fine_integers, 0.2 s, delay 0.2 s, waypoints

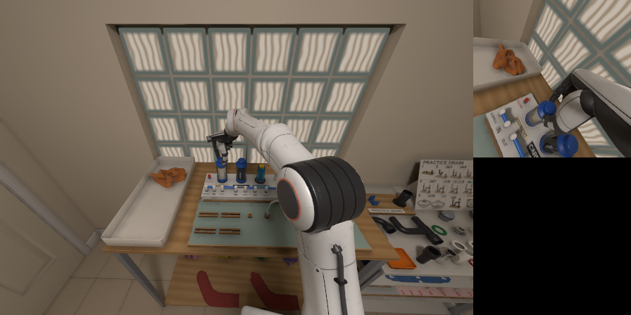R 682 383 198, 1 1 -100, 77 64 2, 22, tips 21 38 176, 22 99 177, 9 63 98, -14 59 88, -31 57 80. Base. Camera 28 175 697, 80 15 -58, 19 -98 0
68236,38272,19795,13329,28379,270,2197,2058,3763,17607,2172,9858,17741,916,6322,9846,-1422,5904,8793,-3079,5735,7982,0,0,0

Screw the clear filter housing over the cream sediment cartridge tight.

68251,38247,19771,13300,28312,347,613,-265,4971,17637,4392,8746,17777,906,6319,9854,-1433,5916,8764,-3030,5734,7983,57,60,-3
